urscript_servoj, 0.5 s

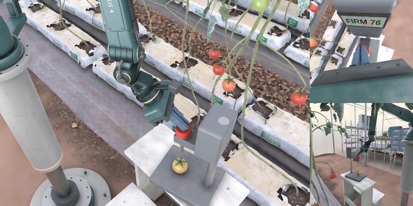R joints 12 56 124 0 -41 0, 484 -99 762, 65 -13 -75, -20 -98 0, 3. Camera 417 -598 1380, -1 68 -73, 100 1 -1
servoj([0.2039, 0.9821, 2.1632, -0.0027, -0.7226, -0.0051])
rq_move(248)

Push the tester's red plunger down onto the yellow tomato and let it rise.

servoj([0.2024, 0.8668, 2.3794, -0.0017, -0.8210, -0.0034])
rq_move(166)
